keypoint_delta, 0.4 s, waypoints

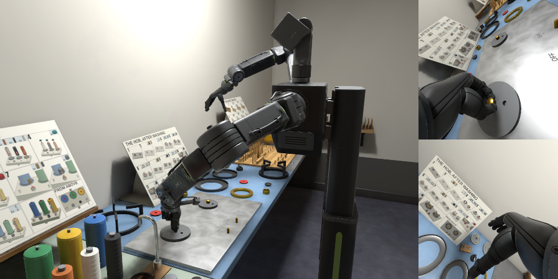R 33 187 1557, 0 100 0, -93 0 36, 81, tips 13 -10 103, 18 89 104, 3 89 105, -11 90 102, -24 88 86. L -116 519 977, 0 100 -1, 14 -1 -99, 7, tips 14 -29 104, 20 -49 105, 4 -48 105, -8 -34 49, -18 -33 44. Base. Camera 555, 0 21 98, 100 0 0

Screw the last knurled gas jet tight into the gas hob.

R500500499 L500500500484499513517499491t500485494i498510496m501507497r499499499l500499499 B500500500
